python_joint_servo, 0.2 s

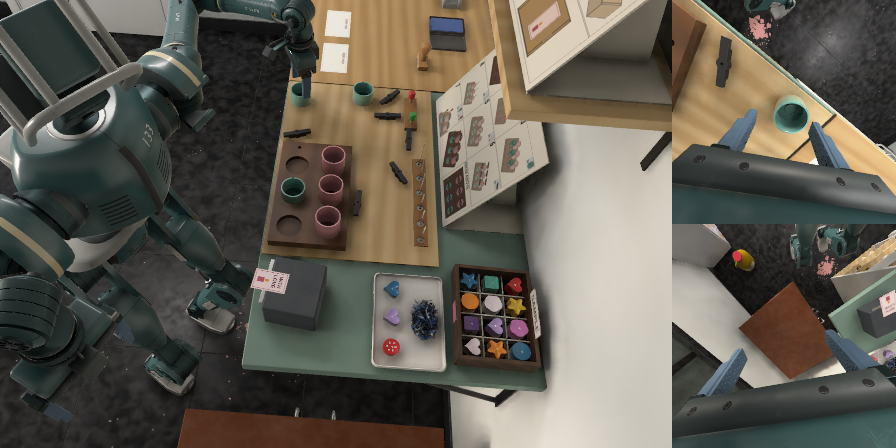R joints -8 131 34 99 -45 101 -151, 356 -322 317, 0 0 -100, 0 100 0, 110. L joints 88 128 -80 124 -84 96 -134, 172 526 82, 1 0 -100, -76 65 0, 73. Torso joints 370. Base. Camera 719 -362 1031, -23 49 -84, 88 48 4
right.servo_j([-0.137, 2.293, 0.589, 1.734, -0.784, 1.761, -2.628])
right.gripper.move(0.110)
left.servo_j([1.536, 2.235, -1.395, 2.158, -1.471, 1.675, -2.344])
left.gripper.move(0.073)
torso.move(0.370)
base.move(0.000, 0.000, 0.000)

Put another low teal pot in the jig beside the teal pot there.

left.servo_j([1.530, 2.248, -1.414, 2.129, -1.488, 1.657, -2.388])
